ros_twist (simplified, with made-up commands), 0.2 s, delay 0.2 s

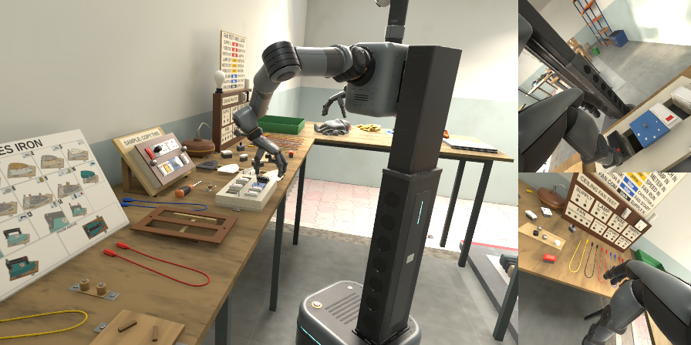R 540 -302 231, -2 0 -100, 94 34 -2, 96, tips 17 -13 122, 29 106 123, 6 107 125, -18 107 121. L 231 385 86, -4 -2 -100, 80 60 -5, 73, tips 17 -2 124, 28 -91 125, 6 -91 125, -13 -40 65. Base. Camera -713 1158 463, 76 -58 -30, -60 -80 6

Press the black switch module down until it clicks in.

right_twist: {linear: {x: 0.000, y: 0.000, z: 0.000}, angular: {x: 0.00, y: 0.00, z: 0.00}}
right_gripper: {position: 0.096}
right_thumb: {thumb_x: 0.000, thumb_y: 0.000, thumb_z: 0.000}
right_index: {index_x: 0.000, index_y: 0.000, index_z: 0.000}
right_middle: {middle_x: 0.000, middle_y: 0.000, middle_z: 0.000}
right_ring: {ring_x: 0.000, ring_y: 0.000, ring_z: 0.000}
left_twist: {linear: {x: -0.013, y: -0.011, z: -0.037}, angular: {x: 0.00, y: 0.00, z: 0.00}}
left_gripper: {position: 0.072}
left_thumb: {thumb_x: 0.000, thumb_y: 0.000, thumb_z: 0.000}
left_index: {index_x: 0.000, index_y: 0.000, index_z: 0.000}
left_middle: {middle_x: 0.000, middle_y: 0.000, middle_z: 0.000}
left_ring: {ring_x: 0.001, ring_y: 0.000, ring_z: 0.006}
cmd_vel: {linear: {x: 0.000, y: 0.000}, angular: {z: 0.00}}
